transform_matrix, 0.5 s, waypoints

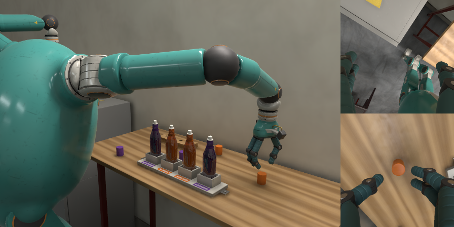R 497 -516 78, 0 0 -100, -93 37 0, 45, tips 0 -32 145, 12 31 146, -12 31 146. L 258 429 296, -1 0 -100, 49 -87 0, 126, tips 0 75 145, 12 -74 147, -12 -74 147. Base. Camera -402 -961 501, 69 67 -26, 70 -72 0
right matrix: -0.370 -0.929 0.004 0.497 -0.929 0.370 0.003 -0.516 -0.005 -0.003 -1.000 0.078; gripper: 0.045; thumb: 0.000 -0.032 0.145; index: 0.012 0.031 0.146; middle: -0.012 0.031 0.146
left matrix: 0.869 0.494 -0.008 0.258 0.494 -0.869 0.001 0.429 -0.006 -0.004 -1.000 0.296; gripper: 0.126; thumb: 0.000 0.075 0.145; index: 0.012 -0.074 0.147; middle: -0.012 -0.074 0.147
base: 0.000 0.000 0.000

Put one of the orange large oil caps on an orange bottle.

right matrix: -0.372 -0.928 0.004 0.497 -0.928 0.372 0.003 -0.515 -0.004 -0.003 -1.000 0.058
left matrix: 0.869 0.494 -0.009 0.258 0.494 -0.869 0.001 0.429 -0.007 -0.005 -1.000 0.296
